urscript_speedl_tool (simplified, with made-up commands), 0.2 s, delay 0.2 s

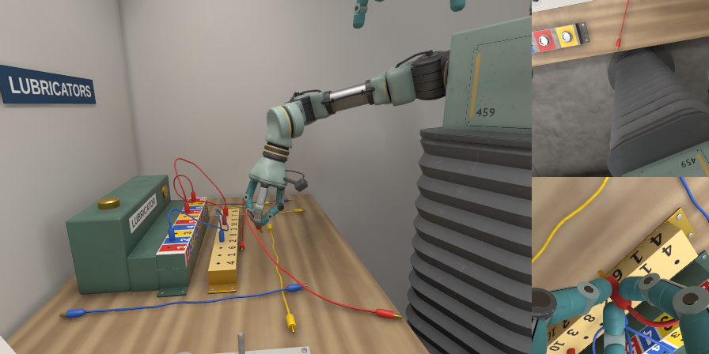R -30 267 686, -31 95 -10, -88 -32 -35, 11, tips 0 -17 146, 12 0 144, -11 0 144. L 195 -134 489, 0 100 0, -41 0 91, 142, tips 0 82 147, 71 -41 147, -71 -41 147. Base. Camera 384, -1 23 97, 100 3 0

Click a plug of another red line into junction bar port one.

right: speedl(in_tool([0.005, 0.094, 0.067, -0.52, -0.21, 0.34]), a=5)
right: rq_move(255)
right: set_thumb([0.000, 0.000, 0.000])
right: set_index([0.000, 0.000, 0.000])
right: set_middle([0.000, 0.000, 0.000])
left: speedl(in_tool([0.000, 0.000, 0.000, 0.00, 0.00, 0.00]), a=5)
left: rq_move(0)
left: set_thumb([0.000, 0.000, 0.000])
left: set_index([0.000, 0.000, 0.000])
left: set_middle([0.000, 0.000, 0.000])
set_base([0.000, 0.000, 0.00])
